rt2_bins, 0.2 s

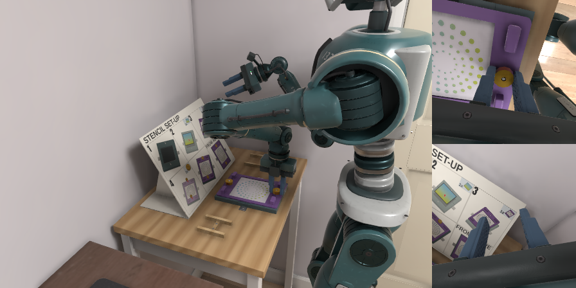R 503 -249 321, 87 27 -41, 47 -71 52, 46. L 253 -65 37, 0 0 -100, -100 5 0, 26. Base. Camera 45 861 674, 38 -81 -44, -91 -40 -4

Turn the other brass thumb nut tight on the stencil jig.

0 128 128 128 128 128 128 149 129 127 129 127 127 173 171 128 128 128
